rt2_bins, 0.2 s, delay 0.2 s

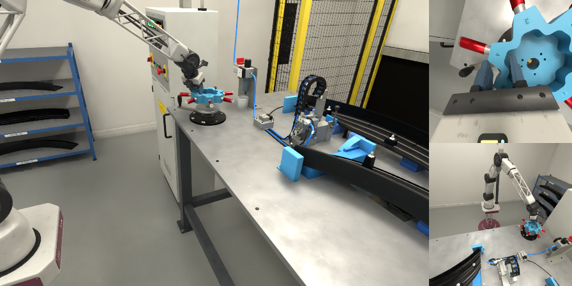R 859 382 135, 37 28 -88, 60 -80 -1, 34. Camera 406 -815 545, 37 79 -49, 91 -41 2

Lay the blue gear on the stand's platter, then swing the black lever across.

0 128 127 120 128 127 128 252
